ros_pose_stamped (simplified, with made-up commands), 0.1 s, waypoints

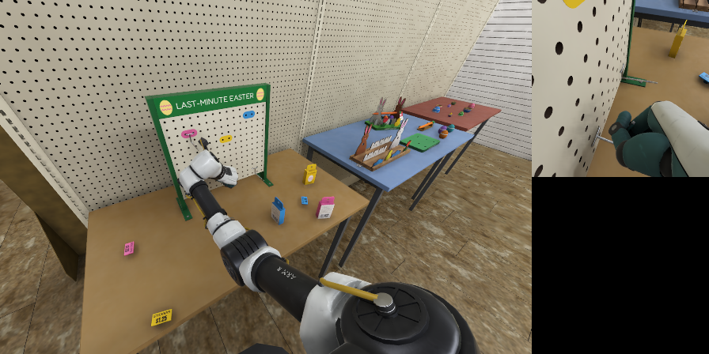R 678 -351 919, 52 6 -85, -18 -97 -17, 0, tips 38 80 89, 20 33 78, 5 40 64, -10 38 59, -22 38 54. Base. Head -41 35. Camera 85 -61 1438, 59 -53 -61, -65 -76 3
pose: {position: {x: 0.6785, y: -0.3509, z: 0.9188}, orientation: {x: -0.956, y: 0.109, z: -0.265, w: 0.060}}
gripper: {position: 0.0000}
thumb: {thumb_x: 0.0381, thumb_y: 0.0798, thumb_z: 0.0886}
index: {index_x: 0.0196, index_y: 0.0327, index_z: 0.0784}
middle: {middle_x: 0.0051, middle_y: 0.0401, middle_z: 0.0639}
ring: {ring_x: -0.0098, ring_y: 0.0378, ring_z: 0.0590}
little: {little_x: -0.0222, little_y: 0.0377, little_z: 0.0540}
base: {forward: 0.0000, left: 0.0000, turn_left: 0.000}
head: {pan: -0.710, tilt: 0.611}

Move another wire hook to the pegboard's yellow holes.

pose: {position: {x: 0.6729, y: -0.3502, z: 0.9175}, orientation: {x: -0.956, y: 0.108, z: -0.266, w: 0.060}}
thumb: {thumb_x: 0.0352, thumb_y: 0.0813, thumb_z: 0.0873}
index: {index_x: 0.0191, index_y: 0.0329, index_z: 0.0777}
middle: {middle_x: 0.0052, middle_y: 0.0396, middle_z: 0.0646}
ring: {ring_x: -0.0098, ring_y: 0.0380, ring_z: 0.0591}
little: {little_x: -0.0221, little_y: 0.0377, little_z: 0.0540}
base: {forward: 0.0000, left: -0.0003, turn_left: 0.000}
head: {pan: -0.707, tilt: 0.612}
